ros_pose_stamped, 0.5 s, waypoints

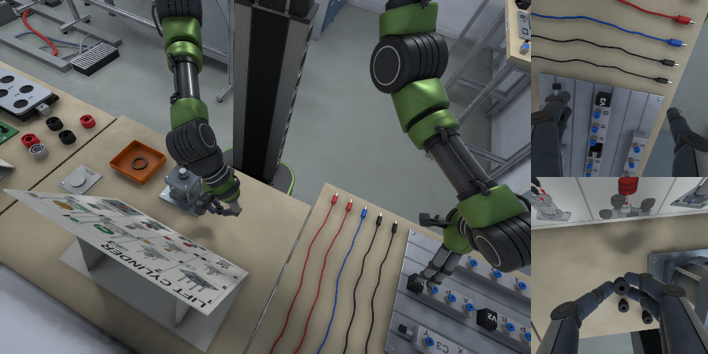R 505 99 66, 0 -5 -100, -11 -99 5, 13, tips 0 -15 145, 12 15 146, -12 16 146. L 442 594 140, 0 0 -100, -100 0 0, 126, tips 0 75 145, 12 -74 147, -12 -74 147. Base. Camera 807 267 726, -56 -12 -82, -35 93 10
right_pose: {position: {x: 0.5048, y: 0.0995, z: 0.0663}, orientation: {x: 0.998, y: -0.057, z: -0.001, w: 0.027}}
right_gripper: {position: 0.0132}
right_thumb: {thumb_x: 0.0000, thumb_y: -0.0150, thumb_z: 0.1448}
right_index: {index_x: 0.0115, index_y: 0.0149, index_z: 0.1461}
right_middle: {middle_x: -0.0115, middle_y: 0.0159, middle_z: 0.1461}
left_pose: {position: {x: 0.4422, y: 0.5938, z: 0.1403}, orientation: {x: 0.707, y: -0.707, z: 0.000, w: 0.002}}
left_gripper: {position: 0.1261}
left_thumb: {thumb_x: 0.0000, thumb_y: 0.0752, thumb_z: 0.1454}
left_index: {index_x: 0.0115, index_y: -0.0741, index_z: 0.1465}
left_middle: {middle_x: -0.0115, middle_y: -0.0741, middle_z: 0.1465}
base: {forward: 0.0000, left: 0.0000, turn_left: 0.000}

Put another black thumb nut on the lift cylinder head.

right_pose: {position: {x: 0.4989, y: 0.0053, z: 0.1545}, orientation: {x: 0.996, y: -0.082, z: -0.002, w: 0.031}}
right_gripper: {position: 0.0005}
right_thumb: {thumb_x: 0.0000, thumb_y: -0.0058, thumb_z: 0.1412}
right_index: {index_x: 0.0115, index_y: 0.0068, index_z: 0.1433}
right_middle: {middle_x: -0.0115, middle_y: 0.0079, middle_z: 0.1431}
left_pose: {position: {x: 0.4420, y: 0.5937, z: 0.1405}, orientation: {x: 0.707, y: -0.707, z: 0.000, w: 0.001}}
base: {forward: 0.0001, left: 0.0000, turn_left: 0.001}
